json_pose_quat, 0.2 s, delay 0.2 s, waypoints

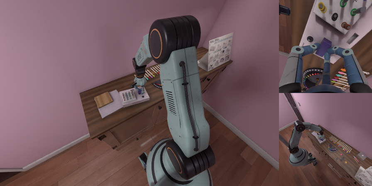R 450 -95 57, -8 0 -100, 98 -19 -8, 16, tips 0 -25 146, 6 10 141, -6 10 142. Base. Head -31 52. Camera 35 171 645, 53 -32 -78, -52 -85 0
{"arm": {"position": [0.450, -0.095, 0.057], "rotation": [0.025, -0.771, -0.635, 0.034], "gripper": 0.016, "thumb": [0.000, -0.025, 0.146], "index": [0.006, 0.010, 0.141], "middle": [-0.006, 0.010, 0.142]}, "base": [0.000, 0.000, 0.000], "head": [-0.548, 0.899]}

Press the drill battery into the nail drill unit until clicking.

{"arm": {"position": [0.450, -0.096, 0.059], "rotation": [0.024, -0.771, -0.635, 0.033], "gripper": 0.000, "thumb": [0.000, -0.022, 0.145], "index": [0.004, 0.008, 0.141], "middle": [-0.004, 0.008, 0.142]}}
